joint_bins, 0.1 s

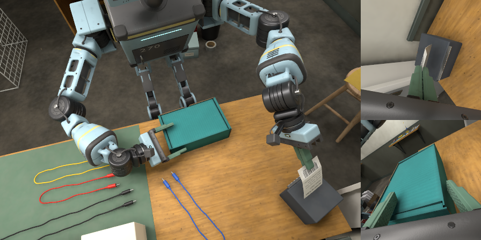R joints 101 36 -69 75 -35 69 -64, 568 -78 71, -21 94 -25, 95 14 -29, 91. L joints 132 20 -93 54 58 -64 -34, 818 230 172, 74 19 -64, -62 -15 -77, 0. Torso joints 332. Base. Camera 892 -125 763, -49 11 -87, 32 94 -7

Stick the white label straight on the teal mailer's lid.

128 128 128 128 128 128 128 209 130 133 129 148 126 119 138 0 128 128 128 128
